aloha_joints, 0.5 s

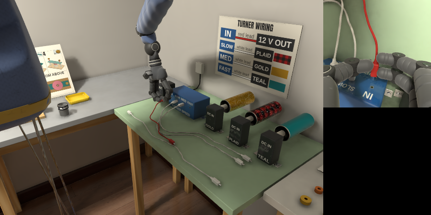R joints 85 -18 -124 58 -77 9 74, 746 208 50, -2 -30 -96, -5 95 -29, 4, tips 0 -18 158, 15 8 160, -15 10 161. Torso joints 859. Base. Camera 54 -701 586, 54 71 -45, 79 -61 -2
[1.478, -0.312, -2.158, 1.009, -1.344, 0.162, 1.298, 0.03, 0.000, -0.018, 0.158, 0.015, 0.008, 0.160, -0.015, 0.010, 0.161, 0.859, 0.000, 0.000, 0.000]

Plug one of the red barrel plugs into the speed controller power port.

[1.475, -0.326, -2.165, 0.973, -1.353, 0.166, 1.297, 0.00, 0.000, 0.000, 0.147, 0.015, -0.006, 0.151, -0.015, -0.007, 0.151, 0.859, 0.000, 0.000, 0.000]
